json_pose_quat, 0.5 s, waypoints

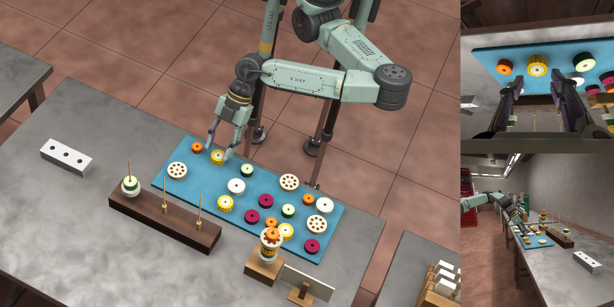R 631 -191 68, 48 -18 -86, 35 94 0, 51. Base. Camera 1695 -48 1457, -60 -6 -80, -20 98 8
{"arm": {"position": [0.631, -0.191, 0.068], "rotation": [0.259, 0.173, 0.949, -0.045], "gripper": 0.051}, "base": [0.000, 0.000, 0.000]}

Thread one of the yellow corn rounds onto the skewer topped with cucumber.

{"arm": {"position": [0.631, -0.191, 0.041], "rotation": [0.258, 0.173, 0.950, -0.045]}}
